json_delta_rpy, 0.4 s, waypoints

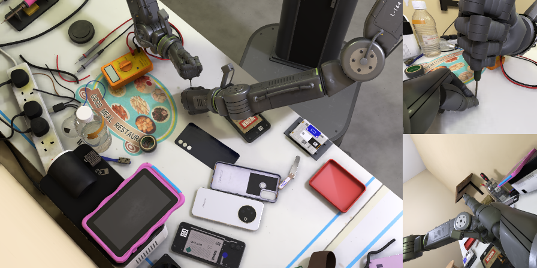R 384 -186 142, -17 98 10, 98 16 15, 0, tips 59 78 67, 20 36 49, 5 35 43, -10 34 39, -24 31 40. L 407 -237 11, -54 -35 -77, -55 84 0, 0, tips 15 -37 105, 14 -43 106, 6 -37 57, -8 -35 50, -18 -34 46. Base. Camera 1045 67 1380, -36 -16 -92, -34 94 -3

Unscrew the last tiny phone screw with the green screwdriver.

{"right": {"position": {"x": -2.2, "y": -1.7, "z": 5.0}, "rotation": {"roll": 0.1, "pitch": -0.1, "yaw": 0.0}, "thumb": {"thumb_x": -4.6, "thumb_y": 2.9, "thumb_z": -0.1}, "index": {"index_x": 0.1, "index_y": 2.3, "index_z": -2.5}, "middle": {"middle_x": -0.2, "middle_y": 3.0, "middle_z": 0.7}, "ring": {"ring_x": -0.5, "ring_y": 2.0, "ring_z": -0.6}, "little": {"little_x": -0.1, "little_y": 1.1, "little_z": -1.0}}, "left": {"position": {"x": 0.7, "y": 0.8, "z": -1.6}, "rotation": {"roll": 0.0, "pitch": -0.1, "yaw": 0.0}, "grip": 0.01, "thumb": {"thumb_x": -2.0, "thumb_y": -3.1, "thumb_z": -1.0}, "index": {"index_x": 0.1, "index_y": 4.3, "index_z": -1.1}, "middle": {"middle_x": 0.0, "middle_y": 1.0, "middle_z": 2.6}, "ring": {"ring_x": -0.1, "ring_y": 0.0, "ring_z": 2.6}, "little": {"little_x": 1.0, "little_y": 1.0, "little_z": 1.5}}, "base": {"forward": -0.3, "left": 0.4, "turn_left": 0.0}}
